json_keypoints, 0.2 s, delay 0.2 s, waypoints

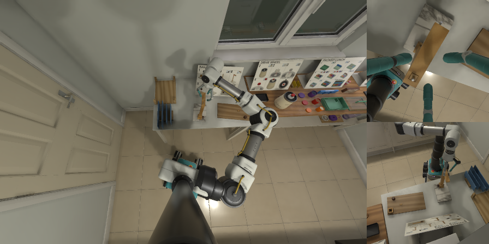R 593 28 328, 1 1 -100, 23 -97 -1, 54, tips 0 -34 199, 29 16 200, -28 17 199. Base. Camera 46 14 1132, 34 12 -93, 33 -94 0
{"arm": {"points": [592.6, 27.3, 448.3, 585.0, 64.3, 328.5, 601.9, -7.5, 328.0], "thumb": [0.0, -33.8, 199.5], "index": [28.6, 16.4, 199.6], "middle": [-28.4, 16.7, 199.0]}, "base": [0.0, 0.0, 0.000]}

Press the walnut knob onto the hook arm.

{"arm": {"points": [591.2, 28.1, 469.2, 583.6, 63.5, 349.1, 601.0, -7.5, 349.4], "thumb": [0.0, -34.4, 199.4], "index": [28.8, 16.4, 199.6], "middle": [-28.8, 16.8, 199.0]}, "base": [-0.3, 0.4, 0.000]}
